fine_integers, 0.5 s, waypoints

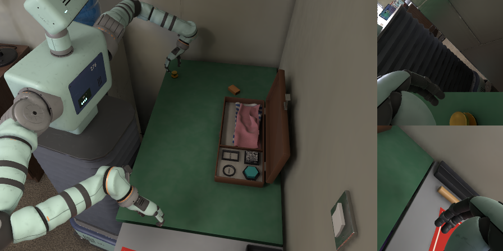R 413 -258 122, 0 0 -100, 100 -3 0, 44, tips 13 11 104, 18 68 105, 3 68 105. L 150 539 57, 1 0 -100, 52 86 0, 52, tips 12 -7 105, 18 -72 105, 4 -72 105. Base. Camera 689 -607 1025, -25 62 -75, 93 36 -2
41332,-25817,12243,-22541,-21875,-10,4441,1254,1089,10438,1755,6790,10504,319,6790,10481,14994,53946,5702,8439,30195,3,5238,1247,-667,10452,1802,-7157,10509,358,-7174,10511,0,0,0

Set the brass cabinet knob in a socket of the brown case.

41339,-25864,12228,-22535,-21869,-20,4441,1249,1134,10453,1811,6833,10521,322,6795,10477,14856,54059,5500,8444,30251,60,5198,1250,-721,10453,1799,-7175,10509,358,-7192,10508,-1,-11,-5
